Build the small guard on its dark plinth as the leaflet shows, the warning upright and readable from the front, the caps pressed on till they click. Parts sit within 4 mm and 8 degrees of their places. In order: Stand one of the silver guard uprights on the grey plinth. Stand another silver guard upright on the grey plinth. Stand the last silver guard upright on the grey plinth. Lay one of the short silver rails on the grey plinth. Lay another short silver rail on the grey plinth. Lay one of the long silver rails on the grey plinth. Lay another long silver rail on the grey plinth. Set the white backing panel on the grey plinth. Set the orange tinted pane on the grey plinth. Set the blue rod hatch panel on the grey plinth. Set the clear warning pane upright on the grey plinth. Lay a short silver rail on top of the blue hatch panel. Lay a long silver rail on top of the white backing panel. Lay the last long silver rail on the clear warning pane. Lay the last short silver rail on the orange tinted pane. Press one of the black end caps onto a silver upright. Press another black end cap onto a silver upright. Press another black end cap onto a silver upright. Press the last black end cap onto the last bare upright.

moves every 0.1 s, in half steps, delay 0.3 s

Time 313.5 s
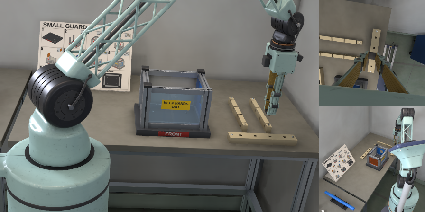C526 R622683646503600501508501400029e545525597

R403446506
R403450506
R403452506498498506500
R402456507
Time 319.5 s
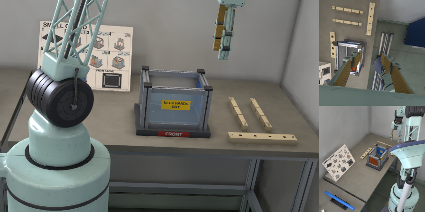C526 R564624626501600500509500400079e482482563

hold
hold
hold
hold
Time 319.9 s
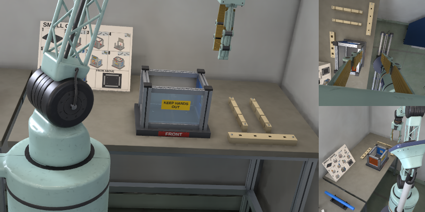C526 R564624626501600500509500400079e482482563

hold
hold
hold
hold
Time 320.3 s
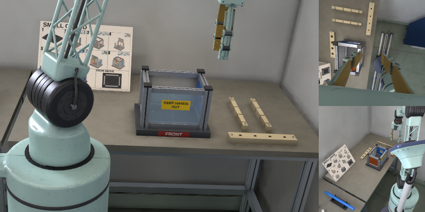C526 R564624626501600500509500400079e482482563

hold
hold
hold
hold
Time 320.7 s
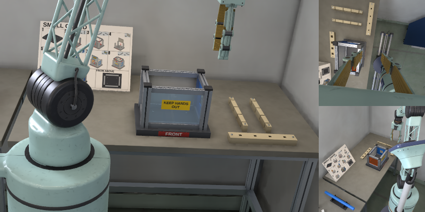C526 R564624626501600500509500400079e482482563

done
